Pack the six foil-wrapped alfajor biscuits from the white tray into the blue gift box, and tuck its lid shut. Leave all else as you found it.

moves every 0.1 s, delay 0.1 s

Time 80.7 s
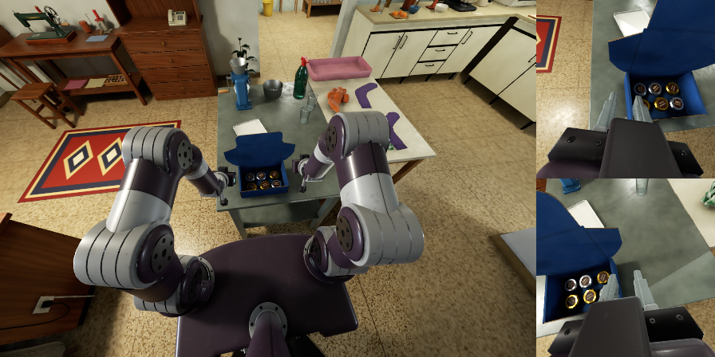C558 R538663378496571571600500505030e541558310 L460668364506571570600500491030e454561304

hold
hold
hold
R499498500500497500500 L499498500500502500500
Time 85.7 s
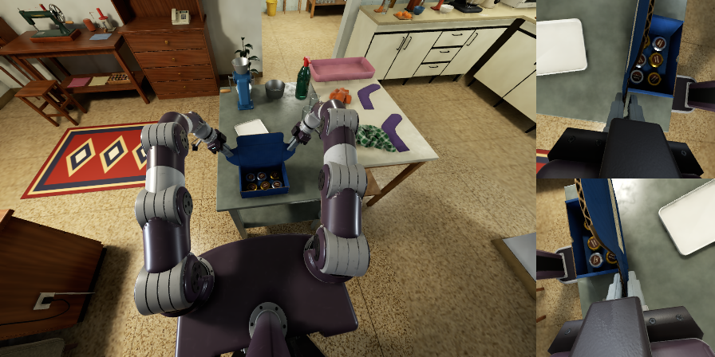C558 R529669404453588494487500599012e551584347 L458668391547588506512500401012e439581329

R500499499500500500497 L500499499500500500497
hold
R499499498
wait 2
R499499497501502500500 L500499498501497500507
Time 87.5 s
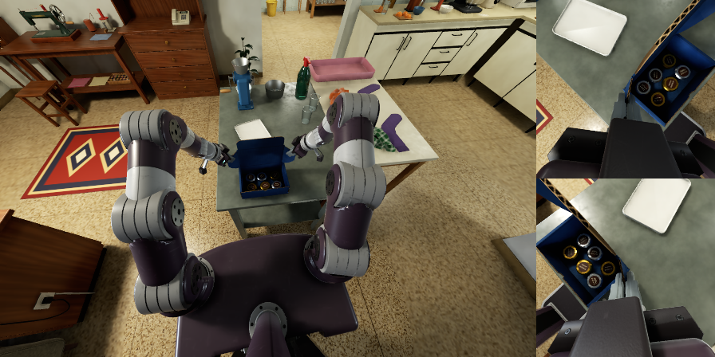C558 R528669397456583533544489589007e550565335 L460668384534584542565512425005e445564318

R495502490503519503500 L506503492505481497500
R495502490503518503500 L506503493505481496500
R494503491503518503500 L506503493505481496500
R494503492503518503500 L506504493505481496500
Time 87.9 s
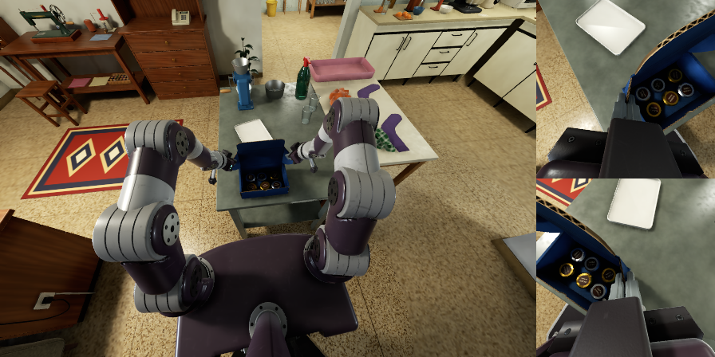C558 R527670393463578551570488570007e547564329 L462669381522579558586513450005e450565312

R494504492503518504500 L506504494505482496507
R494503492503518504500 L506505494505482495500
R494503493502518504500 L506504495505482495500
R494503493502518505500 L506504496505482495500
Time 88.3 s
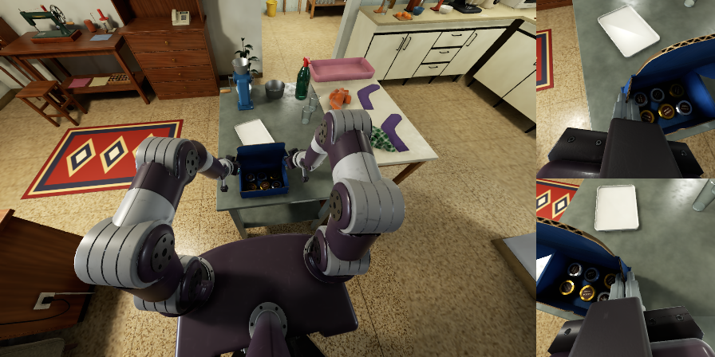C558 R526671390473572564587490547007e542567323 L465670379509573568597510476003e455569305

R493504493503518506500 L506504496505481495500
R494503493503517506500 L506504496505482495500
R494504494503517506500 L506504496506483495500
R495505493504515506500 L506506495508484495500
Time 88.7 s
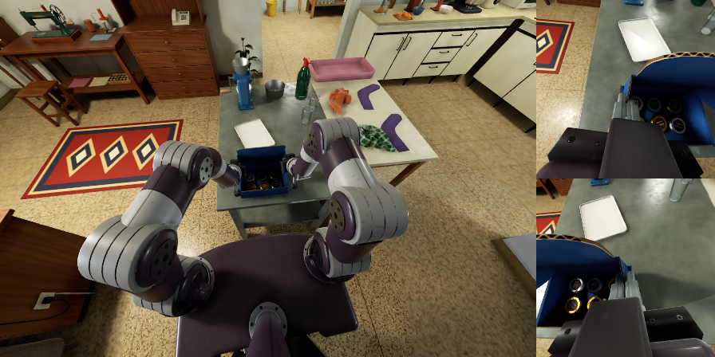C558 R524672388485567573597497522007e536569320 L467672377495568573600504503003e462571304

R496507491508513506500 L505508493510486495500
R498510489513507505500 L504511490514492498500
R499513487516502503500 L502514488517498501500
R500515487518499502500 L501515487519501503500
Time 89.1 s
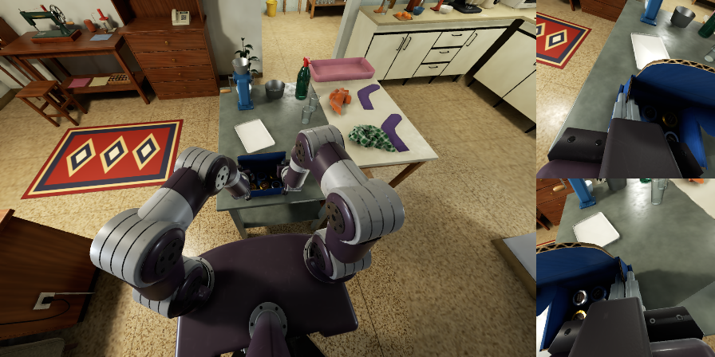C558 R522675384494555583600504504007e530576320 L469675374484556581598496522003e469578305

R501517488519498502500 L501516487520501504500
R501517489519498502500 L501517489520501504500
R501518490518499502500 L502516490519501504500
R501518490517499502500 L502516491518501503500
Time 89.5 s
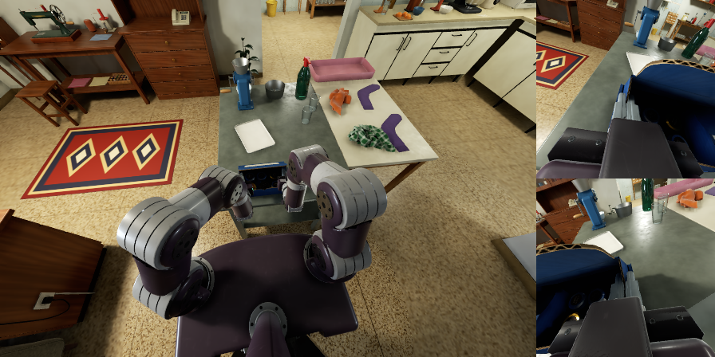C558 R523680380492534594600506506007e529595322 L470680370484534593598494519003e475596305

R501516491515499501500 L501514492516501503500
R500512493511500501500 L501510494512501502500
R500508494507500501525 L501506495507500501529
Re498512504
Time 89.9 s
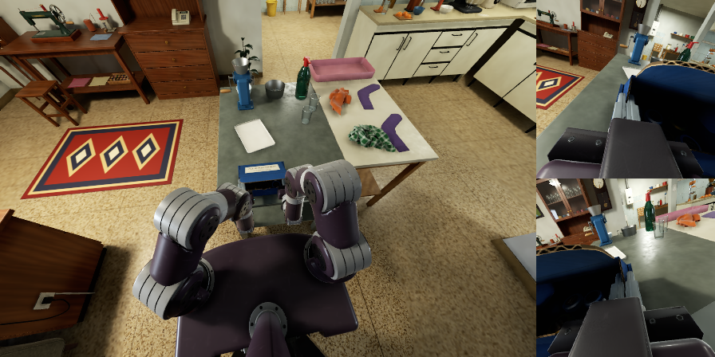C558 R523687377491507599599506509007e528614321 L470688366484508598598494517003e477615304

hold
hold
hold
hold
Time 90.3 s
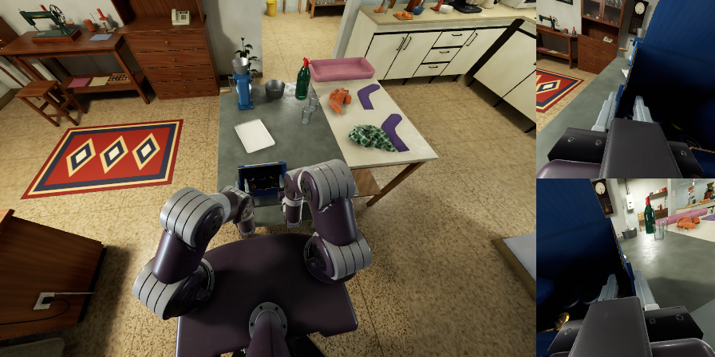C558 R523688376491505599599506509032e527617322 L470688366483505598598494517032e477617304

hold
R500499493 L500499493
R502498485500500499503 L501499486501500500497
R507494478500498498500 L499498481500502501500
R513491475500495495500 L494497481498503502497
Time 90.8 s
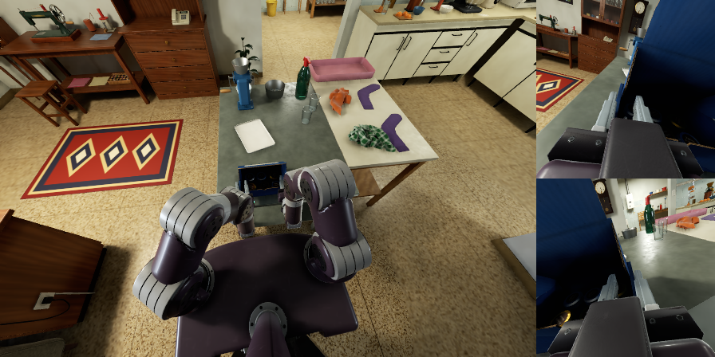C558 R524688373491505599599506509035e527617321 L470688363484505599598494517029e478617302

R523484482499490490500 L482496491495506503500
R530478490499486486500 L470496504492510504497
R529472493499484483500 L463497515489514506500
R520469492500482481500 L462498520487518507497
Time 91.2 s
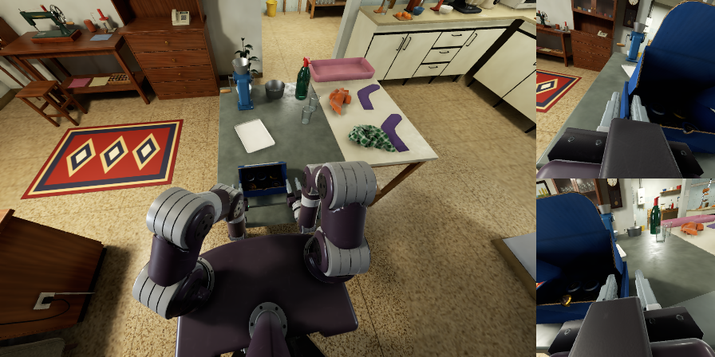C558 R531684367482509598598496519035e545610323 L466687360490510599599498510023e469612305

R505468490500481481500 L469498523486519507500
R490469489499481481500 L478500525486520508497
R477469488499481480500 L488503529485520508500
R469470488499481480500 L494504531485520508497
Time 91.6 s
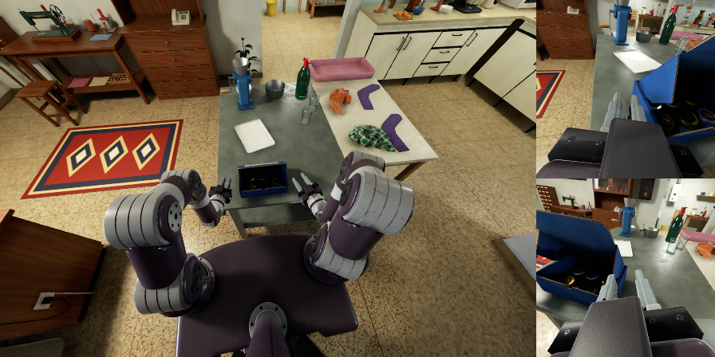C558 R537672363462518591586471542035e562591316 L453687368512528595599507485017e443601310

R464470488499481481500 L497504531485519508500
R463470488499481481500 L497504530485519508497
R464470487499481481500 L497503530485519508500
R464470487498481481500 L496504529484519508497
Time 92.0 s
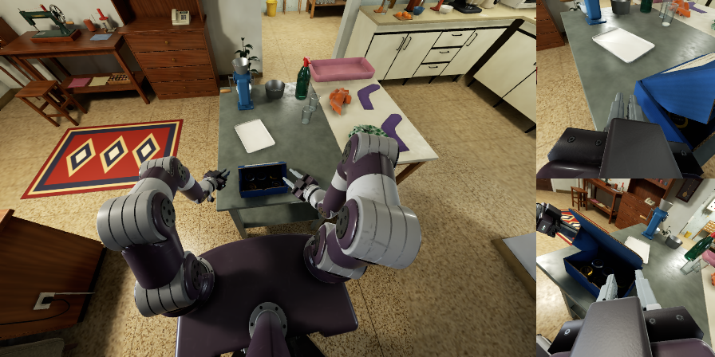C558 R522658358446535576558449564035e553569310 L451689383535552578587511453011e435595315

R462473489498482481500 L498505528485519508500
R459477493498482481500 L502507528485519509497
R453485500499482482500 L512513526486518508500
R449493507499483483500 L522518525487517508500
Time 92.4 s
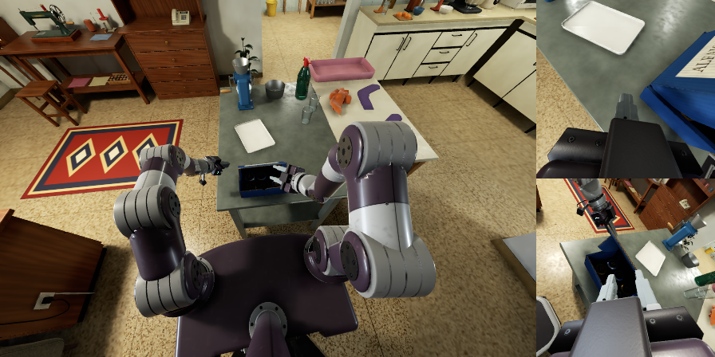C558 R509648354441551563529440575035e543551297 L450692394546568556572508431000e433595326

R450500512499486485500 L529523519490513506500
R456504513499489488500 L531525512493508504500
R468504510499492493500 L525520505497504502500
R480502506500495496500 L516512501
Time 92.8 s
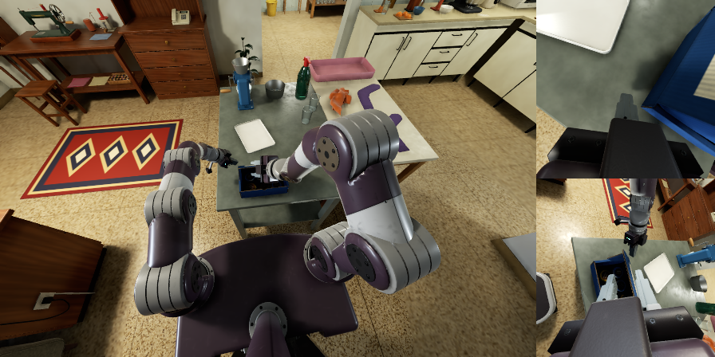C558 R486647358443567548495439579035e533549297 L460702404548582532554500416000e439610333

R490500502 L508505499
hold
hold
hold
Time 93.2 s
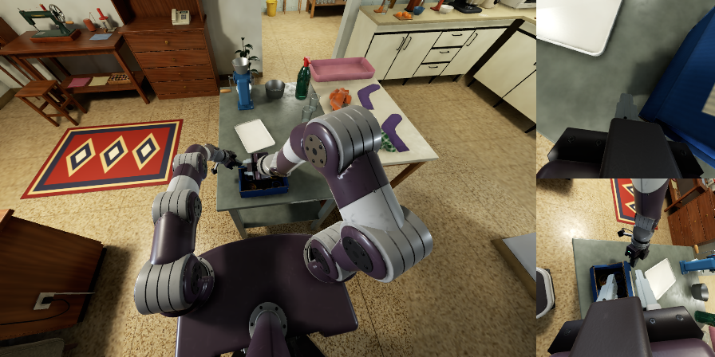C558 R480648360444569546490439579035e530549300 L464706404548582531553501415000e442614334

hold
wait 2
L501499499
hold
hold
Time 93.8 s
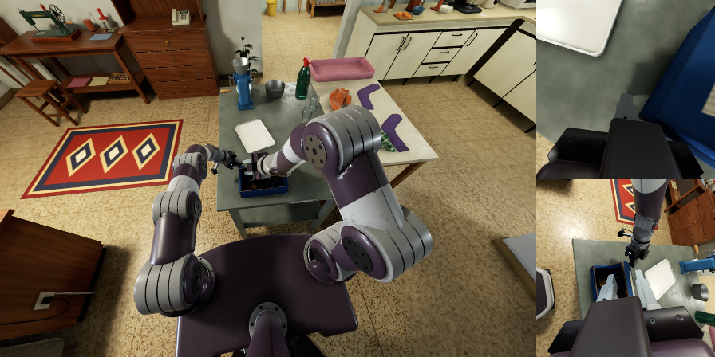C558 R481648360444569546490439579035e530549300 L464706404548582531553501415000e442614334

hold
R498503499501500500500 L503498495
R496507501503500500500 L505498491
R492512505504500500500e490513511 L506498490
R489516508503500501500e487516516 L505498490
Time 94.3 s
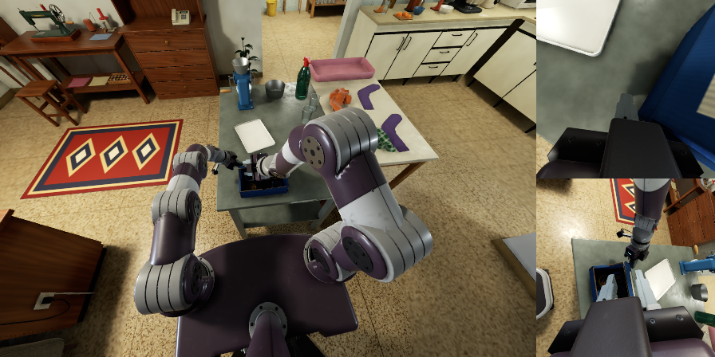C558 R480649360444569546490439578035e529551301 L465706403548582531553501415000e442612334

R489514508502500501500e488514515 L503499494499500499500
R492510506
R496503503 L500499498500500500500
R499501499
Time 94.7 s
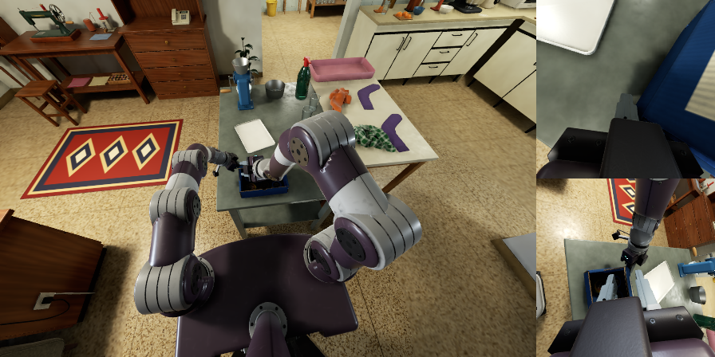C558 R475655364443566549490436576035e525556306 L467706401549582530553500415000e443610333

hold
R500499499500500500465
hold
hold
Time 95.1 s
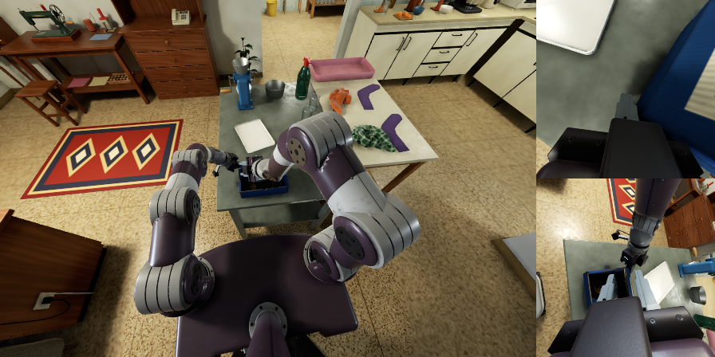C558 R475656364443566549490436576020e525557306 L466705401549582531553500415000e443610333

hold
hold
hold
R501499499503500500500
R501500498506500500500
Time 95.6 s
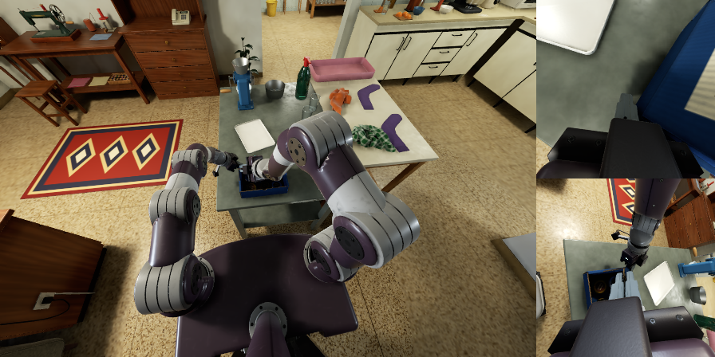C558 R475656364443566549490436576006e525557307 L466705401549582531553500415000e443610333

R501502496511500501500
R501504495515500502500
R501505494519500503500
R501507495521500503500
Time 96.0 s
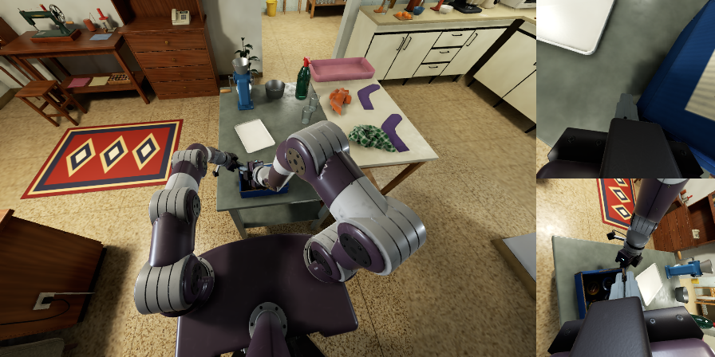C558 R475656363442558558491426566006e524560304 L466705400549582531553500415000e443610333

R501507496522500503500
R500508496522500503500
R500508497522500503500
R500509498523500503500e481542515
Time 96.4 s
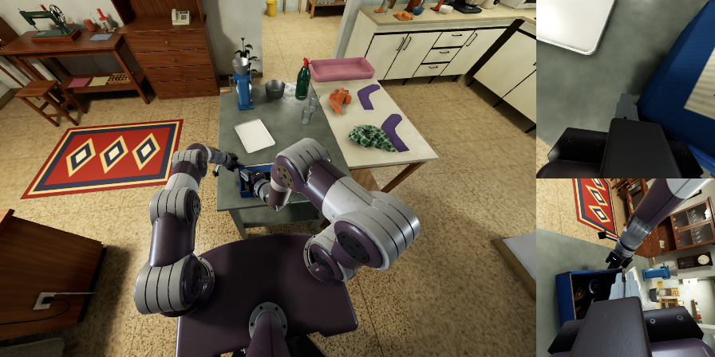C558 R476659361441536572494409541006e520572305 L466705401549582531553500415000e443610334

R500509499522500503500
R499509500522500503500
R499509500522499504500
R499510500522499504500
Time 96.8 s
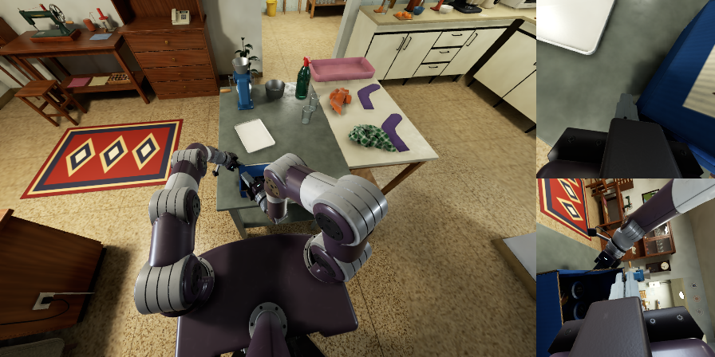C558 R476663360440506580498400506006e514589310 L466705401548582531553500415000e443609334

R500510501521500503500
R500509502521500503500
R500509502519500503500
R500508501517499502500
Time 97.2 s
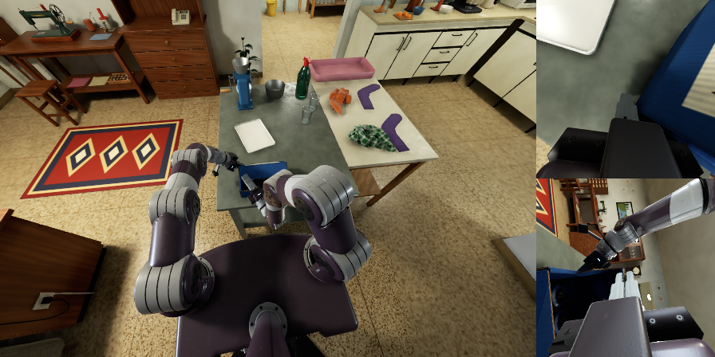C558 R476666361440478577503403474006e513609312 L466705401549582531553500415000e443609334

R500505501512500501500
R500504501507500501510
R500508501500500500509
R500512502494500500510
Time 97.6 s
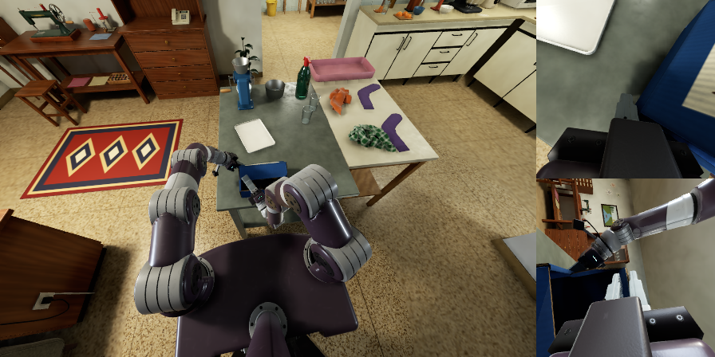C558 R476669361441465573504409460017e514621313 L466705401549582531553500415000e443609333

R500513503489500499500
R500513504485500498520
R500512504481500497500
R500511504479500497507
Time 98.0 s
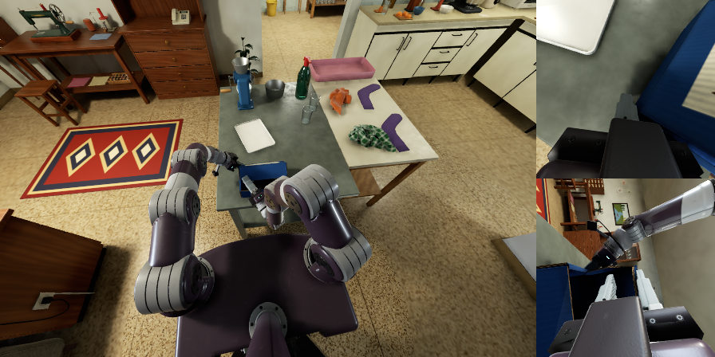C558 R476674363440479577503403475039e513620314 L466705401549582531553500415000e443609334

R499510503477500497500
R499508503476500497500
R500505501475500497500
R500502500475500497506
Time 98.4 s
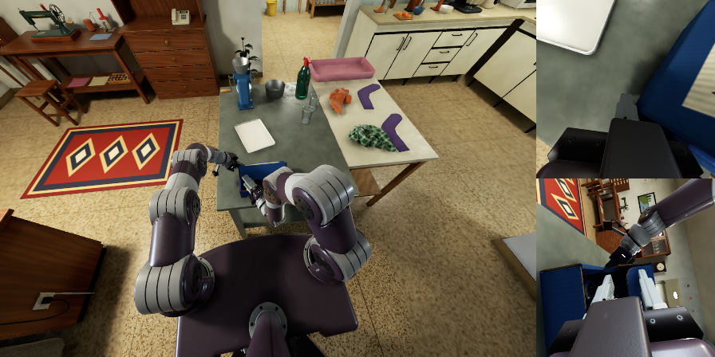C558 R475678364440507580499400507046e513608314 L466705401549582531553500415000e443609334

R500500498475500497500
R500499496475500497503
R501498495476500497500
R501497494478500497500
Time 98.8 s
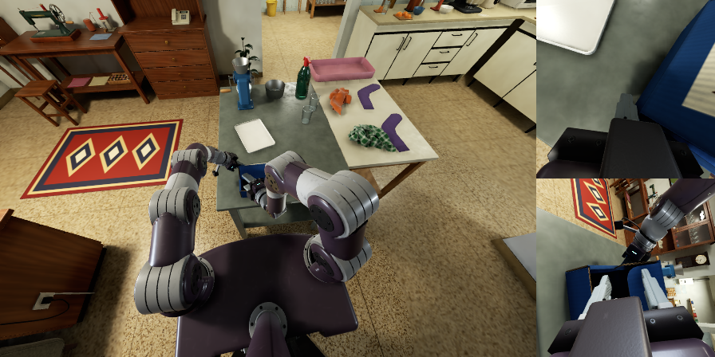C558 R475678363441536572495409541056e514591314 L466705401549582531553500415000e443609334

R501496493484500498500
R501494491490500499500
R501490486491499499500
R501485480488499498500
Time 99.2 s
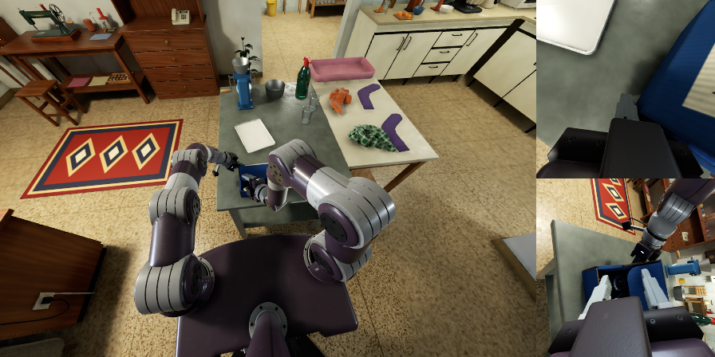C558 R476676359442551564493419559056e516580312 L467705401549582531553500415000e443609333

R501478478485499498500
R500473480483500498500
R500470485482500498500
R500468490481499498500
